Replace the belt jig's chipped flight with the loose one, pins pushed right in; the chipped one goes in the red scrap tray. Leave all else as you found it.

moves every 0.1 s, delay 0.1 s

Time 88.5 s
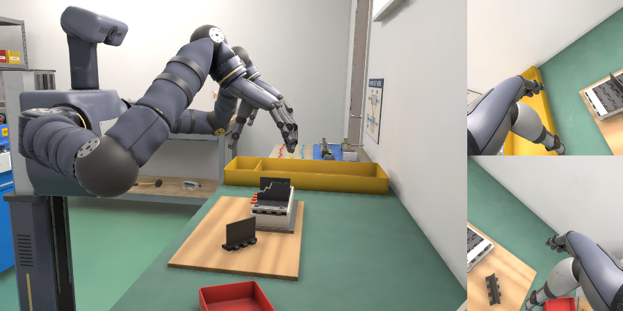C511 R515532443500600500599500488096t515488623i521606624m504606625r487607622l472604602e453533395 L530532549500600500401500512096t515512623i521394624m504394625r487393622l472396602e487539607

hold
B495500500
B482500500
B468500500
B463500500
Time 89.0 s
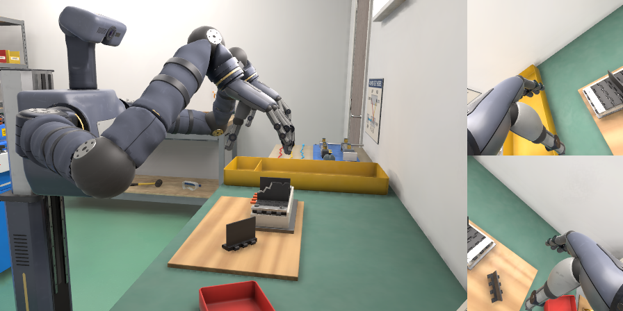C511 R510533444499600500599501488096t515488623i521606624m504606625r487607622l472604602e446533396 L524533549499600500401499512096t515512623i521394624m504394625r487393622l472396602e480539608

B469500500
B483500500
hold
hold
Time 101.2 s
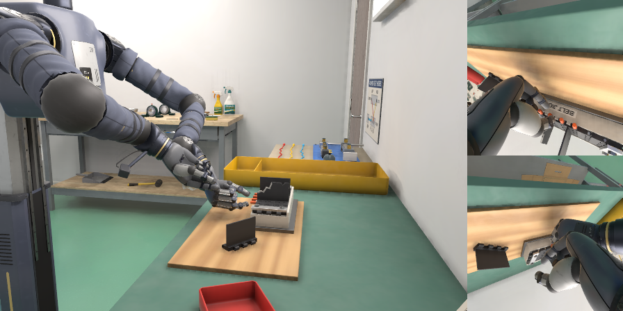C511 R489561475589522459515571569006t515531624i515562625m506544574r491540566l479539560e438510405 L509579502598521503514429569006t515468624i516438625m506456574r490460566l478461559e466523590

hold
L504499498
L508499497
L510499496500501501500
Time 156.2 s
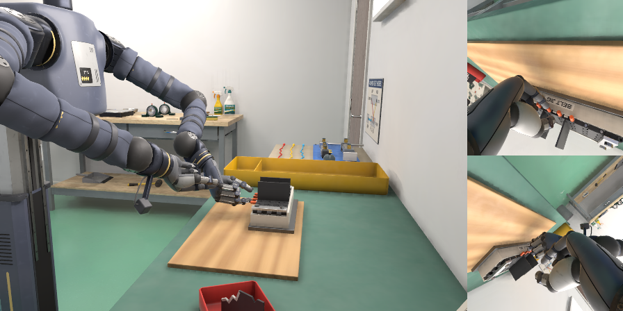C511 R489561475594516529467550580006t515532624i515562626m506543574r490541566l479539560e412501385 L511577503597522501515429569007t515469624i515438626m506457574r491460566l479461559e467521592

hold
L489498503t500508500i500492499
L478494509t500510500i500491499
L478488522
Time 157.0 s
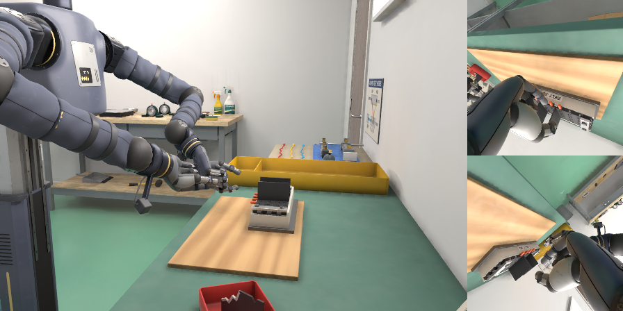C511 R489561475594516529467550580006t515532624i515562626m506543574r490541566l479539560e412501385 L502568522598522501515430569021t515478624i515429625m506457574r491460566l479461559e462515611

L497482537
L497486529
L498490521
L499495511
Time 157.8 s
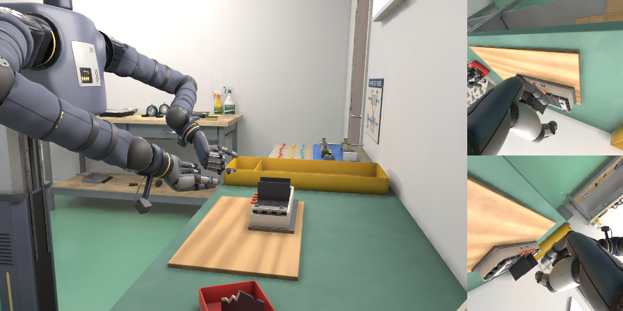C511 R489561475594516529467550580006t515532624i515562626m506543574r490541566l479539560e412501385 L501561535598522502514429569021t515478624i515429625m506457574r491460566l479461559e455508624

hold
hold
hold
L500500500
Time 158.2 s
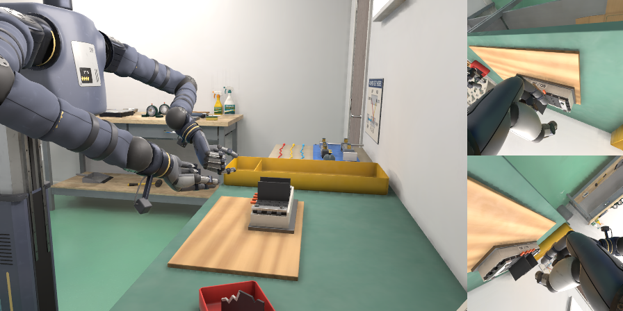C511 R489561475594516529467550580006t515532624i515562626m506543574r490541566l479539560e412501385 L501561535598522502514429569021t515478624i515429625m506457574r491460566l479461559e455508624

hold
hold
hold
hold
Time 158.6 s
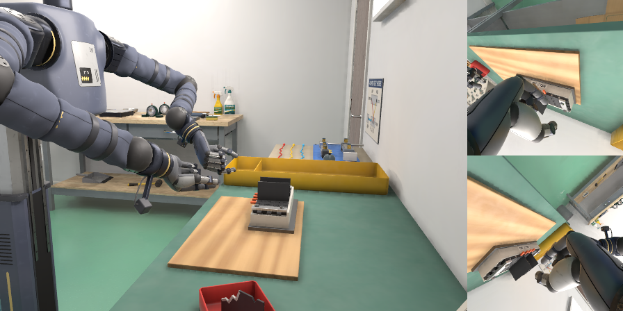C511 R489561475594516529467550580006t515532624i515562626m506543574r490541566l479539560e412501385 L501561535598522502514429569021t515478624i515429625m506457574r491460566l479461559e455508624

done
